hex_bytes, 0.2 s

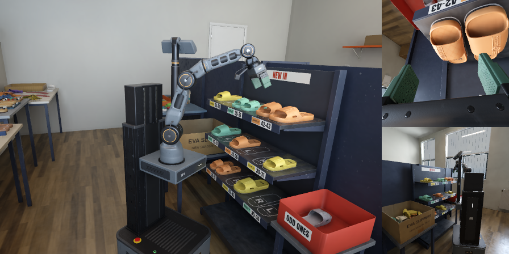R 370 131 1278, 47 88 -4, -18 14 97, 94. Base. Camera 1375, 1 27 96, 100 -3 0

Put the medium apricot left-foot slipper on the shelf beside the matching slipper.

8008008008008008000004C27D7955
